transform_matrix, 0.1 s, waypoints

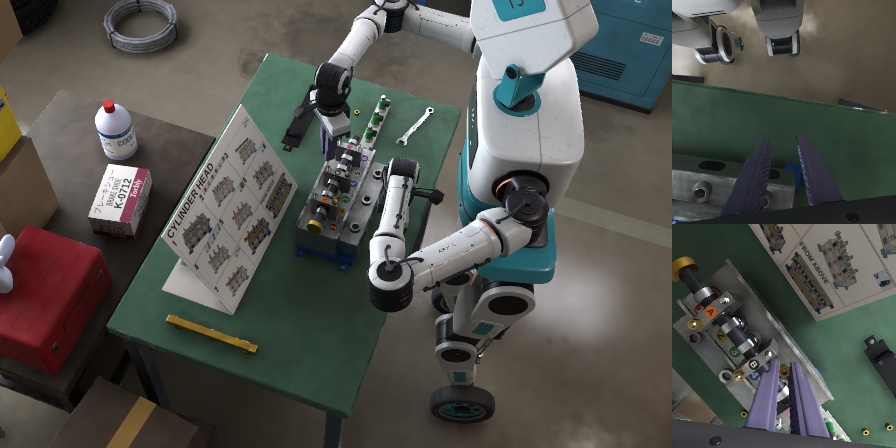R 462 -63 1002, 0 -1 -100, 49 -87 0, 12. L 290 116 920, 0 -1 -100, -3 100 -1, 32. Base. Camera 401 1168 2517, 1 -56 -83, -100 -8 4
right matrix: 0.869 0.494 -0.002 0.462 0.494 -0.869 -0.006 -0.063 -0.004 0.004 -1.000 1.002; gripper: 0.012
left matrix: -0.999 -0.034 0.001 0.290 -0.034 0.999 -0.007 0.116 -0.001 -0.007 -1.000 0.920; gripper: 0.032
base: 0.000 0.000 0.000

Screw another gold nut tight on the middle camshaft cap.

right matrix: 0.764 0.645 -0.003 0.460 0.645 -0.764 -0.003 -0.043 -0.004 0.000 -1.000 1.010; gripper: 0.000
left matrix: -1.000 -0.022 0.003 0.289 -0.022 1.000 -0.002 0.116 -0.003 -0.002 -1.000 0.920
